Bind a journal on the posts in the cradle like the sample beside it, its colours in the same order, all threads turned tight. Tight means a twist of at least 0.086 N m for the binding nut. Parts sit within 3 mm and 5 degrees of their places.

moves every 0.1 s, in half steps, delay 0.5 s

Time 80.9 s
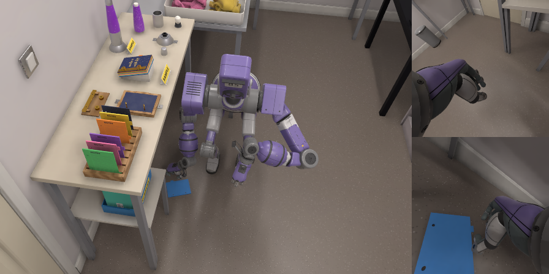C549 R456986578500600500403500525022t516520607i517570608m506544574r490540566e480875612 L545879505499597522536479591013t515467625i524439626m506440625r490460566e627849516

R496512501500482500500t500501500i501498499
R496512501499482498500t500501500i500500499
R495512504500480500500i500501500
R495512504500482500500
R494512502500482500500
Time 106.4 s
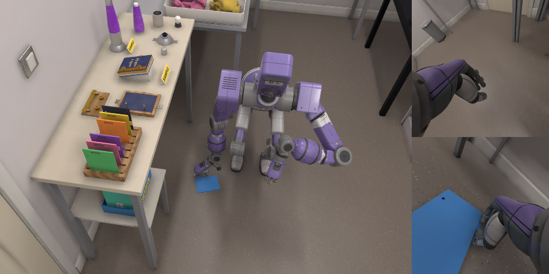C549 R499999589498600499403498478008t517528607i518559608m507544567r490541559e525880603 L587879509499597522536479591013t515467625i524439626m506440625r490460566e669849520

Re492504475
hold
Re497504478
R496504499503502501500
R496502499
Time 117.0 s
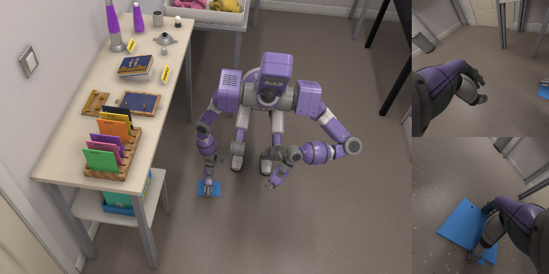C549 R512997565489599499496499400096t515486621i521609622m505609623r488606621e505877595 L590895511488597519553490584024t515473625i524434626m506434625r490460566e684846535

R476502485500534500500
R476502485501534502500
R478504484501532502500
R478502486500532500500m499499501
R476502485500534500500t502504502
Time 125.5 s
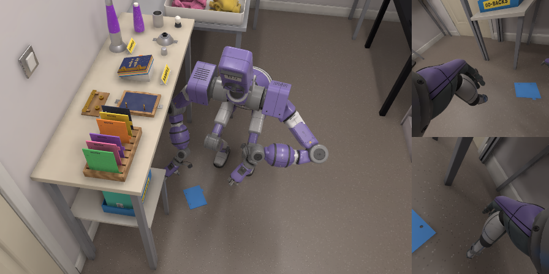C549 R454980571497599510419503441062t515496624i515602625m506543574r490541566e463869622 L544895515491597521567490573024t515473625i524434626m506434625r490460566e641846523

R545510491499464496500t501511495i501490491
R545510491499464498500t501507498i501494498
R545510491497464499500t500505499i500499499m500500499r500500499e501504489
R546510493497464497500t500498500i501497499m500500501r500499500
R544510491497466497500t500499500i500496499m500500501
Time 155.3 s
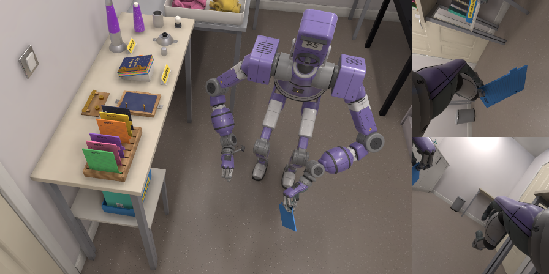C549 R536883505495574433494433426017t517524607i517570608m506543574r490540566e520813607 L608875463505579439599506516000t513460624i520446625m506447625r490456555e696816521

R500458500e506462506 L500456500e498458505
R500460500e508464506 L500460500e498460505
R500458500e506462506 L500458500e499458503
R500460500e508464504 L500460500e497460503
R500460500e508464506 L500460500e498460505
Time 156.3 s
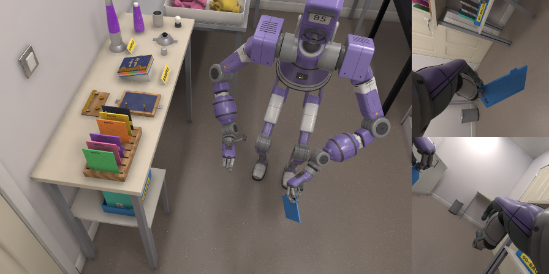C549 R536861505495574433494433426017t517524607i517570608m506543574r490540566e525794610 L608853463505579439599506516000t513460624i520446625m506447625r490456555e694794524

R500460500e508466506 L500460500e499462504
R500460500e508464506 L500460500e498462505
R500456500e509462508 L500456500e499460504
R500456500e509462508 L500456500e499458504
R501464502e510464505 L501464502e498460505
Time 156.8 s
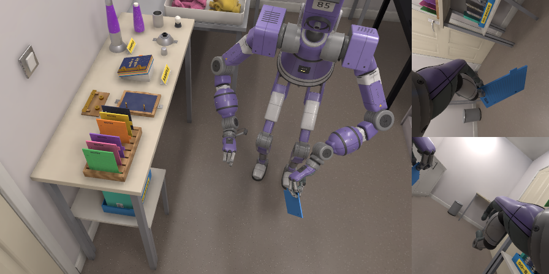C549 R536849505495574433494433426017t517524607i517570608m506543574r490540566e526784612 L608841463504579439599506516000t513460624i520446625m506447625r490456555e694783524

R501470502e511466501 L501470502e494462508
R500476500e510470499 L501476502e494468508
R501484502502500499500e511482502 L500482500502500499500e496480506
R501490502e510492505 L501490502e498490505
Re508500506 L501496502
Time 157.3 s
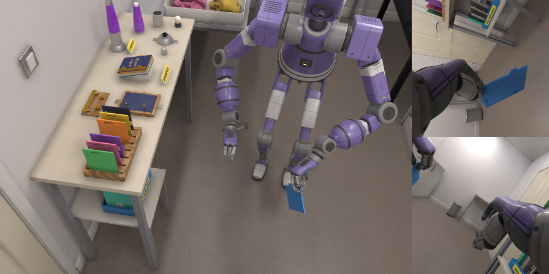C549 R536838505495574433494433426017t517524607i517570607m506543574r490540566e529774613 L608830463505579439599506516000t513460624i520446625m506447625r490456555e694772526

R500498500
hold
hold
R499496498 L499496498
R499484496e512494504 L499484496e498492505
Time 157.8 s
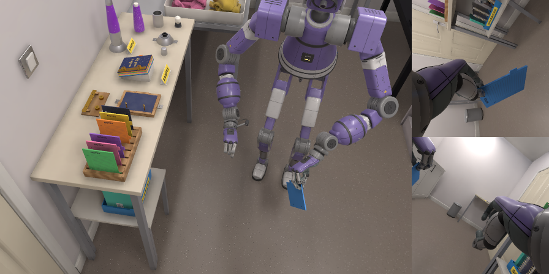C549 R536835506495575434494434425017t517524607i517570608m506543574r490540566e531770614 L608827464505580440599506516000t513460624i520446625m506447625r490456555e693768527

R498464494498500501500e526482508 L498464494498500501500e494476513
R498448494e530470509 L498446494e494460515
R499444496498500501500e527464510 L499442498498500501500e496454512
R500446500e525462511 L500444500e496454512
R501454502e522462507 L501454502e494454513
R502472506502500499500e518462498 L502474506502500499500e488458515
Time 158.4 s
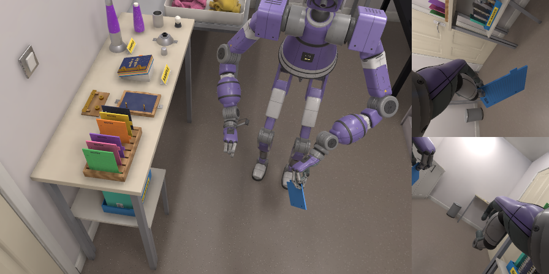C549 R536831505495574433494433426017t517524607i517570608m506543574r490540566e534769615 L608823463505579439599506516000t513460624i520446625m506447625r490456555e692766528

R503494508504500499500e516476497 L502494506e489474512
R502504506 L500504506502500499500e494492506
L501508504e499504503
hold
hold
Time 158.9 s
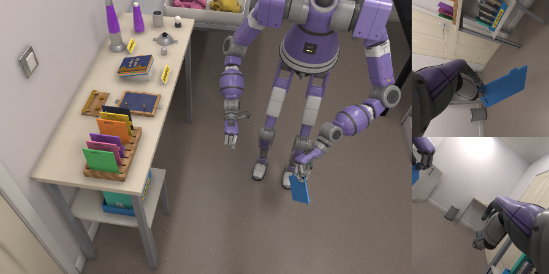C549 R536818505495574433495433426017t517524607i517570607m506543574r490540566e540759617 L608811463505579439599506516000t513460624i520446625m506447625r490456555e691754532

hold
Rt501498503i500503505m500500503
Rt501490512i500513514m499501518r500498511
Rt502477517i501526516m498520540r499509538
Rt498471513i503528510m498550545r498538553
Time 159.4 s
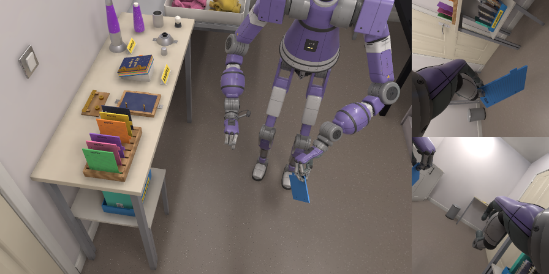C549 R536819506495575434494434425017t517524607i517570608m506543574r490540566e541758616 L608812464505580440599506516000t513460624i520446625m506447625r490456555e690753533

Rt498476504i504517503m499559529r498564540
Rt497488499m500535510r499555515 L500498500
Rt499494498i502503499m500518500r500526501
Rt499497499m500507499r500510498
hold
Rm500502500
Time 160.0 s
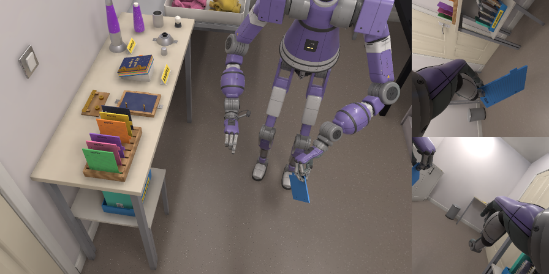C549 R536819506495575434494434425077t517497625i518601625m504577622r488562617e541758616 L608811464505580440599506516000t513460624i520446625m506447625r490456555e690753533

hold
R501498497
R508494491501498496500
R519488481501494491500
R529482473503492484500e494500487
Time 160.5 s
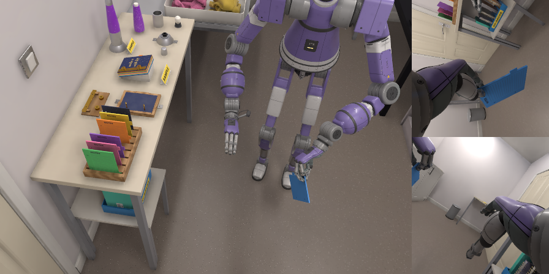C549 R536819506495575434494434425096t515488623i521603625m504606625r488606622e541758616 L608811464505580440599506516000t513460624i520446625m506447625r490456555e690753533

R539474466506490481500e492500484
R546468461509488478500e488498479
R551460457511488475500e483496474
R552456455512490473500e480496471
R552450455514492472500e478494467
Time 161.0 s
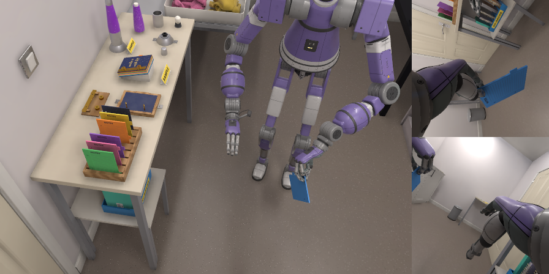C549 R540817502502576435493435424096t515487623i521603625m504606625r488606622e540758615 L608811464505580440599506516000t513460624i520446625m506447625r490456555e690753533

R550442455518496473500e477492464
R543436458519504475500e474488462
R535432460519510475500e472486461
R528424463515518476500e472484461
R520418466511524477500e474484460
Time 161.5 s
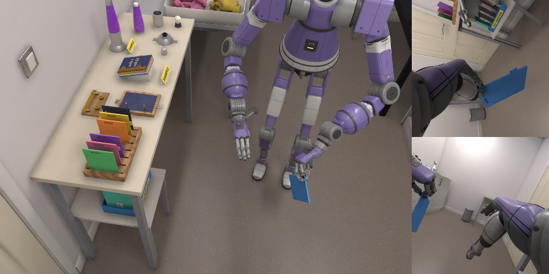C549 R554807492525579444486445417096t515487623i521603625m504606625r488606622e536757608 L608811464505580440599506516000t513460624i520446625m506447625r490456555e690753533

R510410467507532477500e474482460
R503404472500536475500e474480460
R494398477493540475500e474478462
R488394483486542473500e475476464
R485390488481544470500e478476467
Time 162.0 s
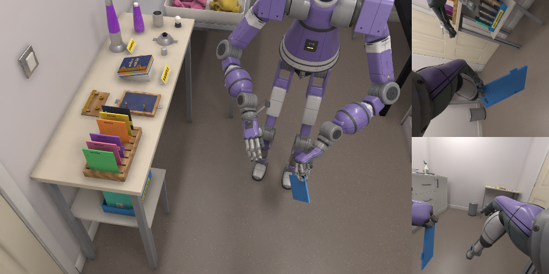C549 R563788482537579452467463413096t515487623i521603625m504606625r488606622e530754597 L608811464505580440599506516000t513460624i520446625m506447625r490456555e690753533

R482390496475542470500e481476469
R480392503471540470500e482478472
R480400509468536469500e483480476
R482406515468532469500e484480478
R483416518469526472500e487482481
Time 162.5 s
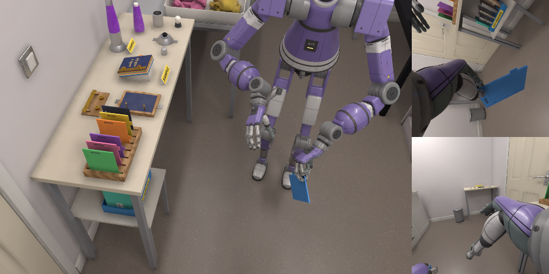C549 R561761476534566433430470435096t515487623i521604625m504606625r488606622e523748588 L608811463505580440599506516000t513460624i520446625m506447625r490456555e690753533

R485430518471520476500e488486485
R487442517475516481500e492488488
R490460514482512485500e495490491
R495472510488508489500e498492494
R497488503494504496500e499498496
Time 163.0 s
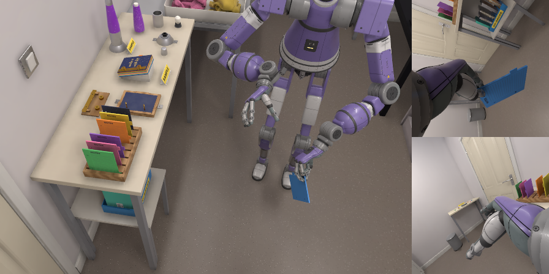C549 R556734478523537410408479468096t515487623i521604625m504606625r488606622e519743582 L608811464505580440599506516000t513460624i520446625m506447625r490456555e690753533

Re499500498
R500502500
hold
hold
hold
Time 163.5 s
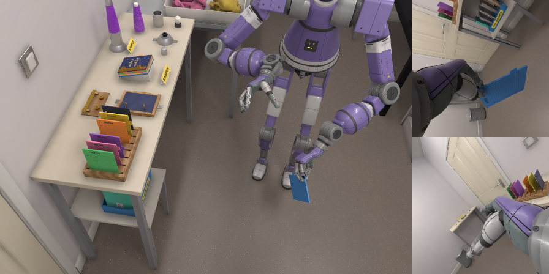C549 R553723481517520404403487480096t515487623i521604625m504606625r488606622e518740580 L608811464505580440599506516000t513460624i520446625m506447625r490456555e690753533

hold
hold
R498500501
hold
hold
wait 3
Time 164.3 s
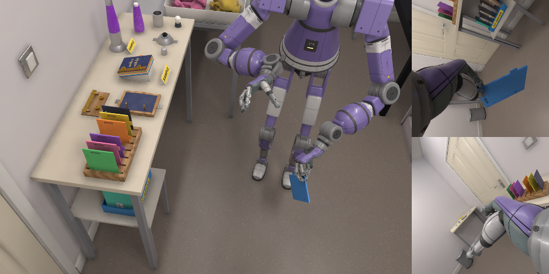C549 R553723481517520404403486480096t515487623i521604625m504606625r488606622e518740580 L608811464505580440599506516000t513460624i520446625m506447625r490456555e690753533

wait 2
Rt500510502i500496501m500496500r500496500 L494486496
Rt500516502i500490501m500490500r500490500 L489470491
Rt500516501i500490500m500488500r500488500 L480448484502500499500
Rt500512500i500493499m500488500r500488500 L474432479501500497500
Rt500511500i500493499m500488500r500488500 L469420477
Rt500513500i500490500m500488500r500488500 L466414476501502497500
Rt500514500i500489500m500488500r500488500 L466410474
Rt500510500i500489500m500488500r500488500 L466412474501502497500
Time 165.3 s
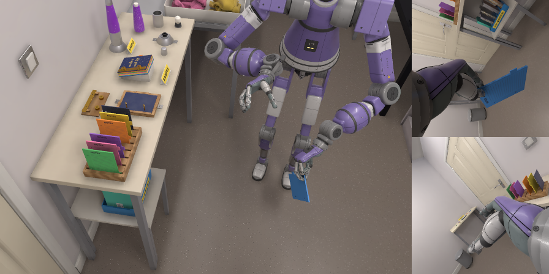C549 R553723481517520404403486480078t515502625i521593626m504597625r488597622e517740580 L605805462505580440599506516000t513460624i520446625m506447625r490456555e689752530

Rt500509500i500488500m500488500r500488500 L466412474
Rt500508500i500488500m500488500r500489500 L466412474501500497500
Rt500503500i500494500m500495500r500495500 L465410472
Rt500503500i500494500m500496500r500496500 L466414474
Rt501507498i500495499m500498499 L463412479501502497500
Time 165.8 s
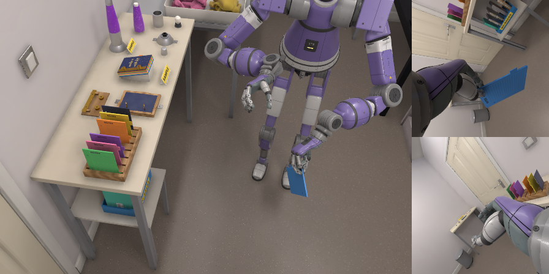C549 R553723481517520404403486480040t515522625i521577626m504576625r488575622e518740580 L596781454506580441599503514000t513460624i520446625m506447625r490456555e684745519

Rt500502500i500497500m500498500 L462414488
L457414498
L456418507499500498500
Rt500499500 L452418514
L450418519501500497500
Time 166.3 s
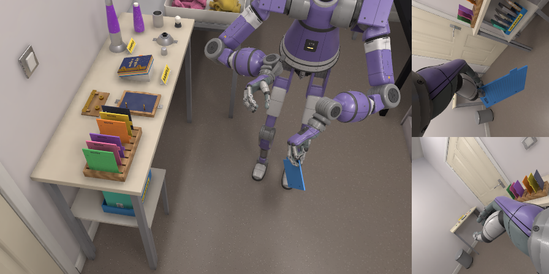C549 R553723481517520404403486480022t515529624i521566625m504566625r488566622e518740580 L588761449507581441599501514000t513460624i520446625m506447625r490456555e674737508

L450420519
L448416520
L450418519501502497500
L450418521
L452422521
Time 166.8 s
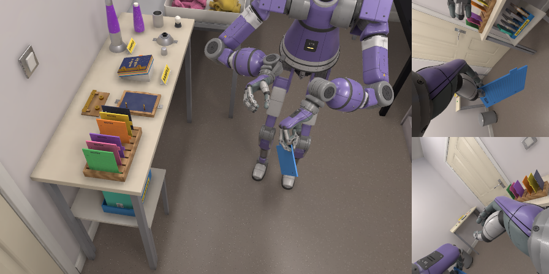C549 R553723481517520404403486480022t515529624i521565626m504566625r488566622e518740580 L575737451509581442599499514000t513460624i520446625m506447625r490456555e661727501

L455430517
L467446514499500498500
L478462510
L489482504
hold
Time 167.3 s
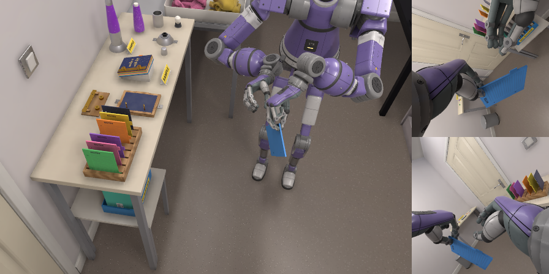C549 R553723481517520404403486480022t515529624i521565626m504566625r488566622e518740580 L563717456509581442599498513000t513460624i520446625m506447625r490456555e645713497

hold
Lt499470485m499519487
hold
B502502496
B504505489
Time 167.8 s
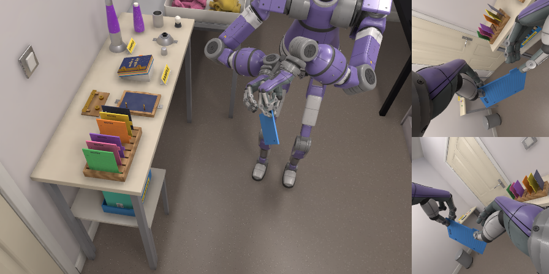C549 R553723481517520404403486480022t515529624i521565626m504566625r488566622e518740580 L557709458510581442599497513000t513460624i520446625m506447625r490456555e638706497

B508508481
B511512474
Lm499518488 B515516466
B518519458
B521521452
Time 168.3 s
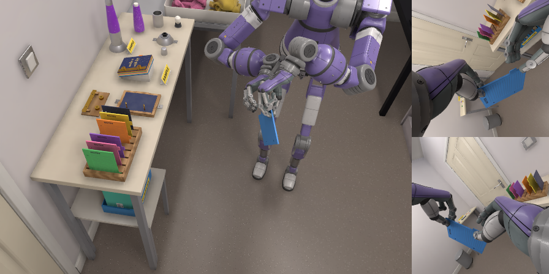C549 R551723481515520403403486482022t515529624i521565626m504566625r488566622e518740580 L555709458509581442599497511000t513460624i520446625m505448625r490456555e637707496

Lm498520488 B524524446
B526527441
B529529434
B532531428
L499500498 B534532426
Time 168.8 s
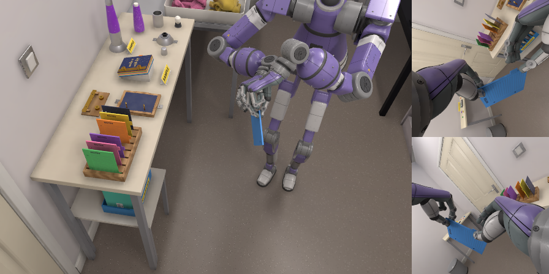C549 R541723480501520402401486496022t515529624i521565626m504566625r488566622e522740584 L542709457500581441600497496000t514460624i520446625m506447625r490456555e629707484

B535534423
B536535419
B538537415
B539537414
B540537413
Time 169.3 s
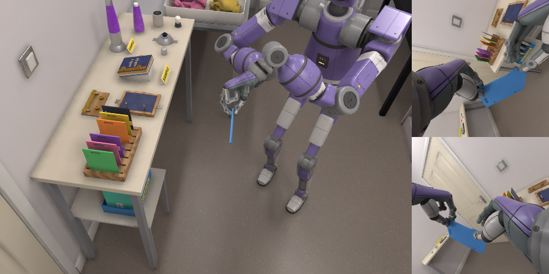C549 R526723483479520404403486518022t515529624i521565626m504566625r488566622e530740588 L521709460487581443597497474000t513460624i520446625m506447625r490456555e610706466

B539537414
L499500503 B539537414
B538537415
B537536417
B536535419
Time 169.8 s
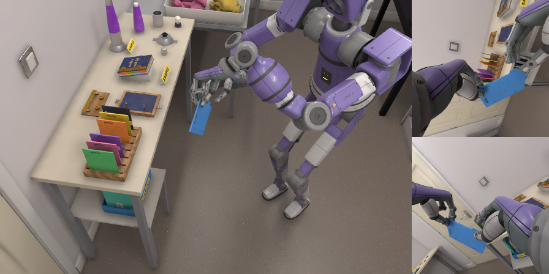C549 R506723491451520415413486547022t515529624i521565626m504566625r488566622e542740591 L494709471470581449584497446000t513460624i520446625m506447625r490456555e581706450

B535533423
B532531428
B530530432
B527527439
R500500500 B524524445
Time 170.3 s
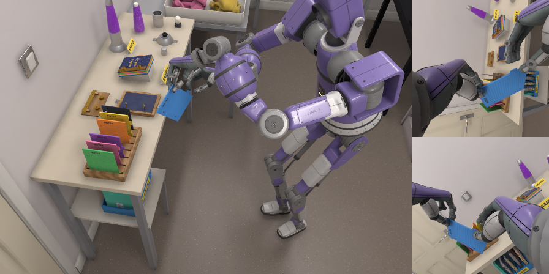C549 R490723506428520434431486571022t515529624i521565626m504566625r488566622e555740589 L473709490456581461564497423000t513460624i520446625m506447625r490456555e549706443

B521522451
B519520457
B516516464
B513513471
B508509480
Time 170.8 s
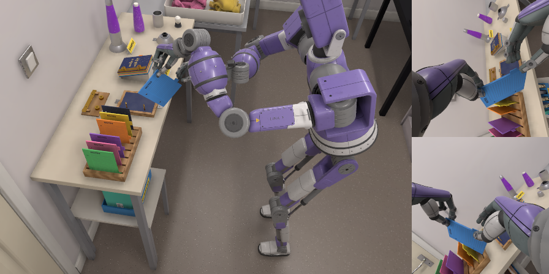C549 R480723522413520454452486586022t515529624i521565626m504566625r488566622e563740586 L459709511448581473542497409000t513460624i520446625m506447625r490456555e523706445

B505506487
B503503494
B510502499
B524504501
B539506500
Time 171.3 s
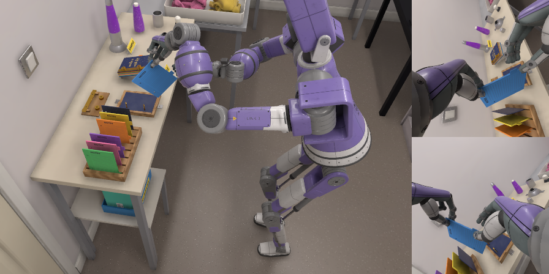C549 R476723529409520464461486591022t515529624i521565626m504566625r488566622e567740583 L455709520445581479532497405000t513460624i520446625m506447625r490456555e510706449

B548508499
B547507499
B537506500
L509496501500500500500 B519503500
L511494501
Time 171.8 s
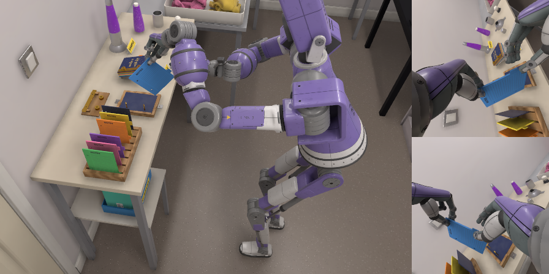C549 R469723529408520465462486591022t515529624i521565626m504566625r488566622e559740583 L448708521445581480531497405000t513460624i520446625m506447625r490456555e500706449

hold
hold
hold
hold
hold
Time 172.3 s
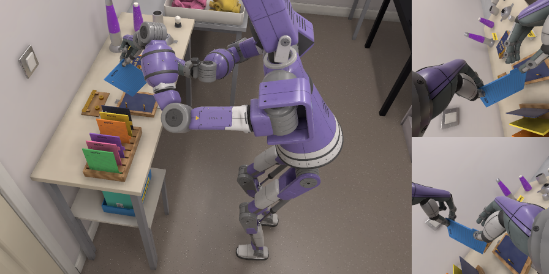C549 R451723529409520465462487592022t515529624i521565626m504566625r488566622e543740582 L430709520446581480531497405000t513460624i520446625m506447625r490456555e485706449

hold
R492500496
R482502491
R472502486503502501500
R468502486503504501500t500503500i500496500m500497500r500497500
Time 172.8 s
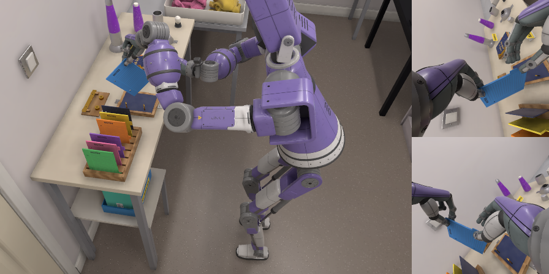C549 R453723529408520465462486592022t515529624i521565626m504566625r488566622e544740583 L431709520445581480531497405000t513460624i520446625m506447625r490456555e485706449

R470502487t500505500i500494500m500495500r500495500
R478502491502502499500i500494500m500495500r500495500
R488502496t500505500i500493500m500494500r500495500
Rt500504500i500493500m500495500r500495500
R500500500t500504500i500493500m500494500r500495500
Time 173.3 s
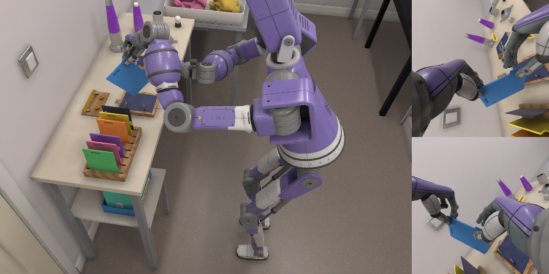C549 R448723527408520466463485592020t515529624i521564626m504565625r488565622e540742578 L431709520445581480531497405000t513460624i520446625m506447625r490456555e485706449

Rt500505500i500494499m500494500r500495500
Rt499500500i500498499m500494500r500495500
Rt501513495i499490496m500498498r500492500 Lt499476490i500513494m499515491
Rt503525489i498483493m500496496 Lt499492497i500504498m499505497
Rt504534482i498477489m501493494 Lt500501500i499499500m501500500
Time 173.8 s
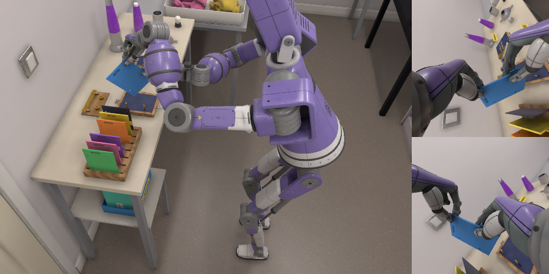C549 R445724526408520467464485592005t515536625i521555627m504556626r488557622e538742576 L431709521445581480531497405000t513460624i520446625m506447625r490456555e485706449

Rt504532484r501494497 Li499498500m501499500
Ri501476489m500492496r501493496 Lt500501500i499498500m501498500
Lt500501500i500498500m500498500
Rt502531484m500493497r501495498 Lt500505499i500495500m500494499r500501502
Lt501504499i502495500r500501505
